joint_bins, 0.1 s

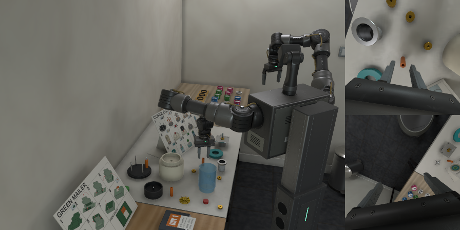R joints 141 32 -133 97 -74 40 144, 517 -326 382, 0 0 -100, 0 100 0, 110. L joints 95 37 -120 132 -67 -14 161, 374 253 66, 0 0 -100, 34 94 0, 40. Torso joints 746. Base. Camera -1043 1169 1092, 81 -41 -42, -45 -89 0

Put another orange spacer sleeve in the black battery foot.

128 128 128 128 128 128 128 255 125 128 127 126 129 125 126 92 128 128 128 128
